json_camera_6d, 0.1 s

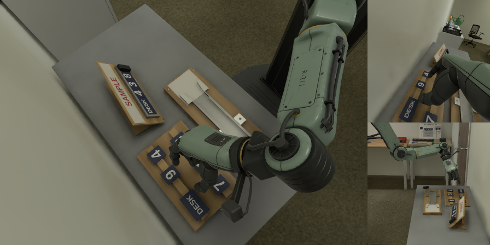R 8 111 522, -23 59 77, -65 -68 33, 37, tips 20 16 149, 20 93 150, 8 53 88, -13 48 78. Base. Camera 1457, -9 -37 -92
{"arm": {"position": [0.008, 0.111, 0.522], "rotation": [-0.722, 0.431, -0.542, -0.654, -0.680, 0.330], "gripper": 0.037, "thumb": [0.020, 0.016, 0.149], "index": [0.020, 0.093, 0.150], "middle": [0.008, 0.053, 0.088], "ring": [-0.013, 0.048, 0.078]}, "base": [0.000, 0.000, 0.000]}

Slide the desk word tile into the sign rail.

{"arm": {"position": [0.015, 0.139, 0.534], "rotation": [-0.725, 0.426, -0.541, -0.651, -0.681, 0.336], "gripper": 0.046, "thumb": [0.020, 0.011, 0.149], "index": [0.019, 0.101, 0.150], "middle": [0.007, 0.053, 0.090], "ring": [-0.013, 0.049, 0.080]}, "base": [0.000, 0.000, 0.000]}
